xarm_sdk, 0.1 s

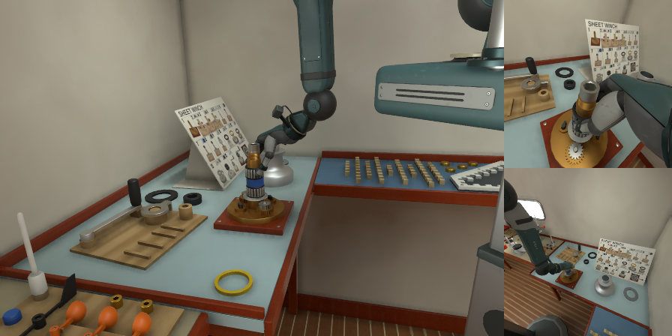R 453 264 139, 5 53 -85, 100 -10 0, 42, tips 15 16 124, 21 73 125, 4 74 125. Base. Camera -301 659 408, 85 -44 -30, -47 -88 -4
arm.set_servo_cartesian([453.5, 263.9, 139.0, -179.9, -32.2, 84.3])
arm.set_gripper_position(374)
arm.move_thumb(14.8, 16.2, 124.3)
arm.move_index(21.0, 73.2, 125.1)
arm.move_middle(3.9, 73.9, 125.2)
base.move(0.0, 0.0, 0.0)

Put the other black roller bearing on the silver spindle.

arm.set_servo_cartesian([453.6, 263.1, 138.8, -179.9, -32.1, 84.3])
arm.set_gripper_position(367)
arm.move_thumb(14.8, 15.1, 124.3)
arm.move_index(21.1, 74.2, 125.2)
arm.move_middle(3.8, 74.8, 125.2)
base.move(-0.2, 0.0, 0.0)
